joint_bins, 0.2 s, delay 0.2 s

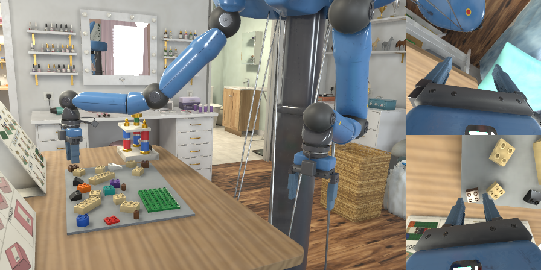R joints 49 36 56 0 -92 -38, 451 -639 59, 0 0 -100, 19 98 0, 43. L joints 1 -29 137 0 -107 -1, 250 219 78, 0 0 -100, 0 100 0, 94. Torso joints 713. Base. Camera 1091 535 424, -75 -62 -20, -64 77 3

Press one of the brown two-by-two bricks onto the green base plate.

128 129 116 128 138 128 116 128 128 128 128 128 128 255 128 128 128 128
